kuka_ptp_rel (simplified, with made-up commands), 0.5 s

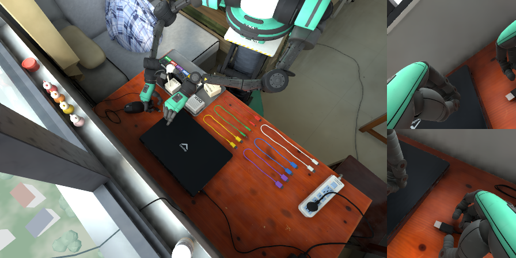R joints 35 56 -35 99 50 -49 48, 583 -267 10, 8 37 -93, 98 -19 0, 17, tips 17 24 106, 17 69 108, 6 44 75, -10 40 67, -21 39 59. L joints 69 1 -78 75 1 -60 70, 612 -166 63, 41 -11 -90, -87 24 -43, 0, tips 15 -41 124, 21 -51 126, 4 -50 125, -12 -51 122, -28 -89 109. Torso joints 211. Base. Camera 917 175 878, -34 -23 -91, -49 87 -3

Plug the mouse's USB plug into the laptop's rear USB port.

R: PTP_REL {A1 -0.72, A2 -1.21, A3 -0.58, A4 -1.32, A5 -1.95, A6 1.06, A7 0.81}
R: GRIP(17.1)
L: PTP_REL {A1 0.01, A2 -0.03, A3 0.01, A4 -0.12, A5 0.03, A6 0.08, A7 -0.02}
L: GRIP(0.1)
